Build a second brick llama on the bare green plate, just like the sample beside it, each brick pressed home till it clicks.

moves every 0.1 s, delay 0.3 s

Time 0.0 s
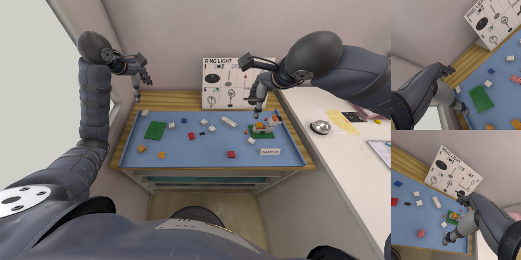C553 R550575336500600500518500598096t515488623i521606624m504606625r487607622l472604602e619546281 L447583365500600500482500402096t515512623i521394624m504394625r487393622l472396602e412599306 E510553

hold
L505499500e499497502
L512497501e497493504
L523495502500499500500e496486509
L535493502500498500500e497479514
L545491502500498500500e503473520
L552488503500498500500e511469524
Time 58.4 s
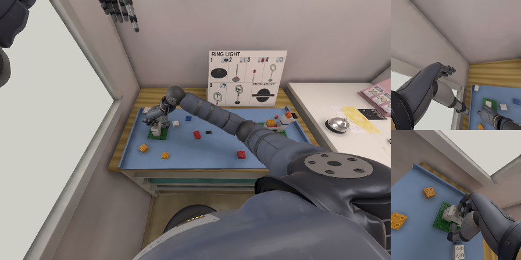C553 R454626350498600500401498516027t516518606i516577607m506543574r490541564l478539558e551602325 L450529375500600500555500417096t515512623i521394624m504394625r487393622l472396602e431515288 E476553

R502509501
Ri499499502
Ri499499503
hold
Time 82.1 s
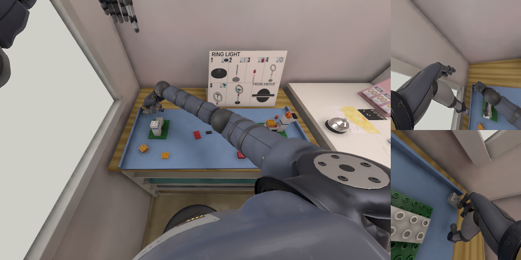C553 R441638391506597525403500526027t516518606i516576608m506544574r490540566l478539559e526590329 L450529375500600500555500417096t515512623i521394624m504394625r487393622l472396602e431515288 E476553

R500487500
R500489500
R500493500
hold
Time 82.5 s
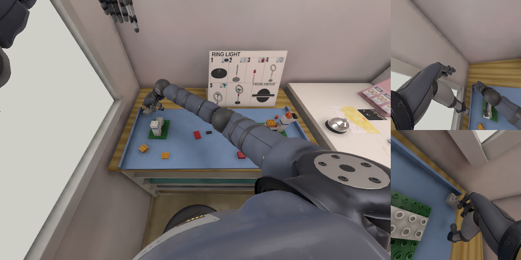C553 R441634391507597525403500526027t516518606i516576608m506544574r490540566l478539559e526589330 L450529375500600500555500417096t515512623i521394624m504394625r487393622l472396602e431515288 E476553

hold
hold
R500492500
R498486500
R491491502
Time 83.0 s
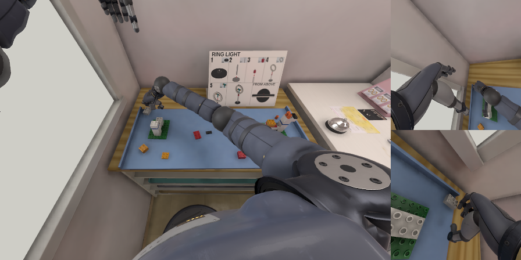C553 R441632391507597525403500526027t516518606i516576608m506544574r490540566l478539559e527589330 L450529375500600500555500417096t515512623i521394624m504394625r487393622l472396602e431515288 E476553

R484503504
R485512504
R490516502
R496516501
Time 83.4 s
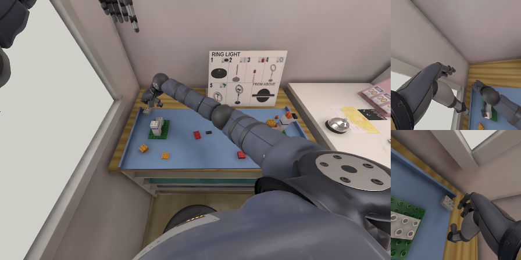C553 R438629392506597525403500526027t516518606i516576608m506544574r490540566l478539559e522586330 L450529375500600500555500417096t515512623i521394624m504394625r487393622l472396602e431515288 E476553

R500511500
R501506500
hold
hold
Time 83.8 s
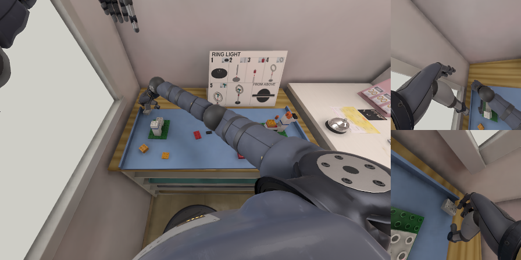C553 R435635393507597525403500526027t516518606i516576608m506544574r490540566l478539559e518585328 L450529375500600500555500417096t515512623i521394624m504394625r487393622l472396602e431515288 E476553

hold
hold
R500500500
hold
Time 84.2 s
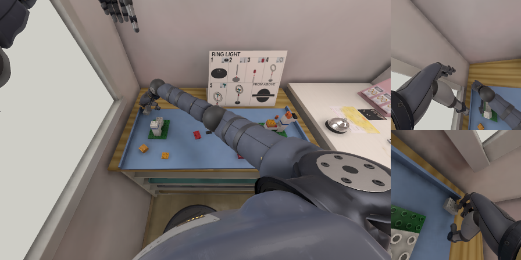C553 R435636393507597525403500526027t516518606i516576608m506544574r490540566l478539559e518586328 L450529375500600500555500417096t515512623i521394624m504394625r487393622l472396602e431515288 E476553

hold
R500503499
R501505499
R503504499
R506501499
R511502498
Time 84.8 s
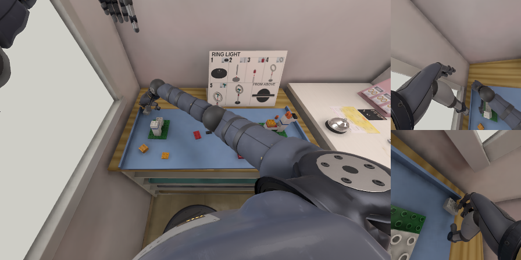C553 R435637393507597525403500526027t516518606i516576608m506544574r490540566l478539559e518586328 L450529375500600500555500417096t515512623i521394624m504394625r487393622l472396602e431515288 E476553

R514502497
R514503497
R510503499
R506502500
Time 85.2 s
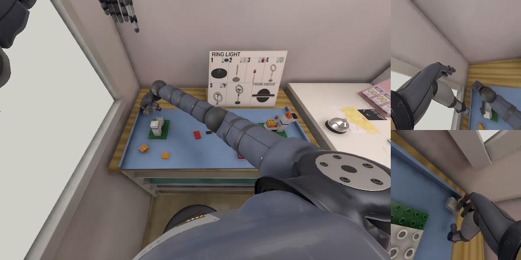C553 R438637392506597525403499525027t516518606i516577607m506544574r490540566l478539559e523589328 L450529375500600500555500417096t515512623i521394624m504394625r487393622l472396602e431515288 E476553

R502498500
R500493499
R499489499
R500487500e503493505
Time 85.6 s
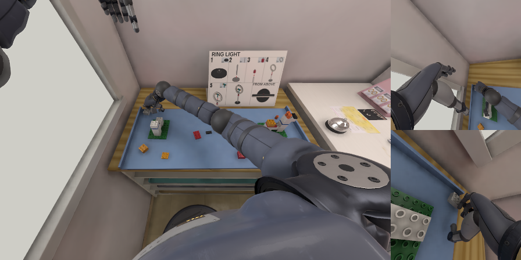C553 R441638391506597525403500526027t516518606i516576608m506544574r490540566l478539559e526590328 L450530375500600500555500417096t515512623i521394624m504394625r487393622l472396602e431515288 E476553

R500489500
R500494500
hold
R500499500
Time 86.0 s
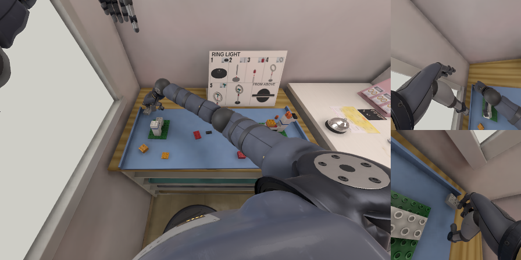C553 R441634391507597525403500526027t516518606i516576608m506544574r490540566l478539559e527588330 L450529375500600500555500417096t515512623i521394624m504394625r487393622l472396602e431515288 E476553

hold
hold
hold
R501491499500499500500
